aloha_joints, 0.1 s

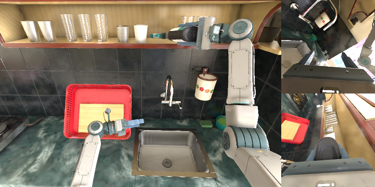R joints 72 8 74 65 -78 67, 806 -148 879, 57 81 -10, 15 2 99, 58. L joints 31 -2 79 80 -73 160, 714 29 471, 31 -95 -3, -61 -23 76, 91. Torso joints 940. Head 2 29. Camera 150 2 959, 87 3 -49, 3 -100 0
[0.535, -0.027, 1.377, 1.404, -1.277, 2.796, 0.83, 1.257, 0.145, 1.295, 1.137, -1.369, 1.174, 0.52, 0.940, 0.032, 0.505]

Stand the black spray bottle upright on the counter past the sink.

[0.595, -0.027, 1.397, 1.275, -1.379, 2.817, 0.83, 1.172, 0.204, 1.525, 1.153, -1.382, 1.322, 0.46, 0.940, 0.032, 0.506]
